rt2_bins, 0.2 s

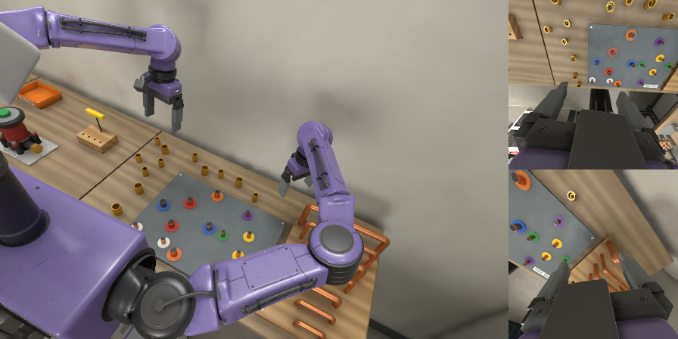R 572 -347 1071, 0 0 -100, 80 -59 0, 94. L 487 75 1212, -15 2 -99, -16 -99 1, 94. Base. Camera -39 -369 1741, 66 18 -73, 40 -91 14

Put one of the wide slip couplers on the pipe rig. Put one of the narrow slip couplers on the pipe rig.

0 128 128 128 128 128 128 0 122 156 103 124 133 108 0 128 128 128
